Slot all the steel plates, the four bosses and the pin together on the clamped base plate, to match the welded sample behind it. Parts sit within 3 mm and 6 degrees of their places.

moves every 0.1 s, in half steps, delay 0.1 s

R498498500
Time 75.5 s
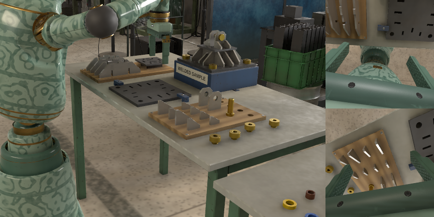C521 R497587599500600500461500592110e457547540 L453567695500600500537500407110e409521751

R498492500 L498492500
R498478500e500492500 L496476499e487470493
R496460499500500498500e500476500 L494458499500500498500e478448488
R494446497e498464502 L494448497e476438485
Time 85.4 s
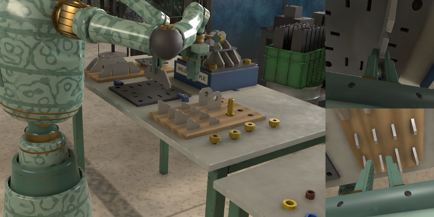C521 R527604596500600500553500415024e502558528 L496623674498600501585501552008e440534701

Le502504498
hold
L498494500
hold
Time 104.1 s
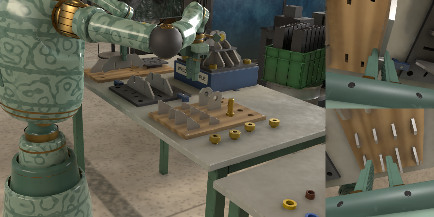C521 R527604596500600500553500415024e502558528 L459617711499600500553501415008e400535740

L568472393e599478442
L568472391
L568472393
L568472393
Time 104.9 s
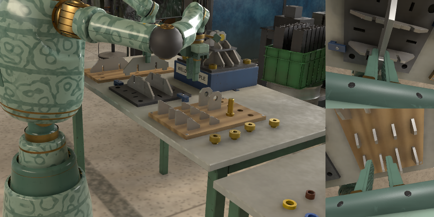C521 R527604596500600500553500415024e502558528 L488608667499600500553501415008e434530709

L538506442
L521522467
L509530487
L502520498
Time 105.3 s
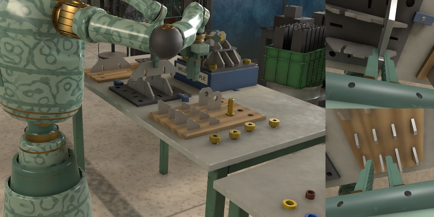C521 R527604596500600500553500415024e502558528 L493613658499600500553500415008e440534701

hold
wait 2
L498496500
hold
L496496499
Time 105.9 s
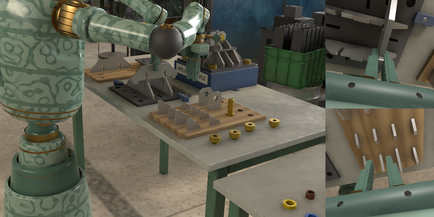C521 R527604596500600500553500415024e502558528 L494614658499600500553500415008e440535701

hold
hold
hold
L500498502
L502500502
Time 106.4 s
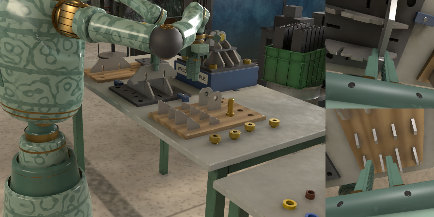C521 R527604596500600500553500415024e502558528 L493614658499600500553500415008e440535701

L502504502
L500508500
L498522500
L498532500
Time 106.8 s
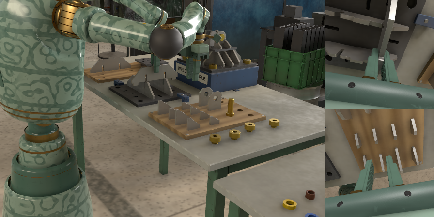C521 R527604596500600500553500415024e502558528 L494617659499600500553500415008e441538701

L498532500
L498524500
L498522500
L498522500
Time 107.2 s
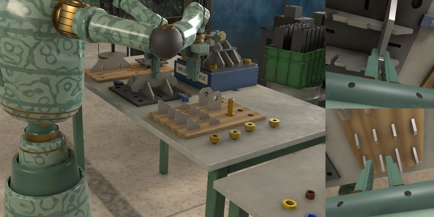C521 R527604596500600500553500415024e502558528 L494624659499600500553500415008e441542700

L498516500
L498506500
L500498498
hold
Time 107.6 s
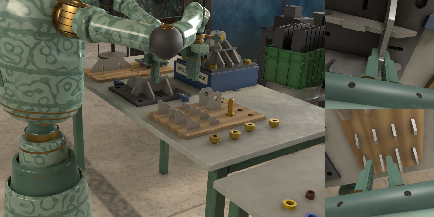C521 R527604596500600500553500415024e502558528 L494628659499600500553500415008e442544700

L498496500
L498498500
hold
L498498500
